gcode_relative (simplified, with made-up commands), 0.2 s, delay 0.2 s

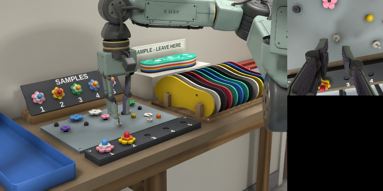R 648 89 53, 0 0 -100, -19 -98 0, 24. Base. Camera -98 581 357, 76 -58 -29, -61 -79 -3

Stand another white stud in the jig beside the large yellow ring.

G4 P0
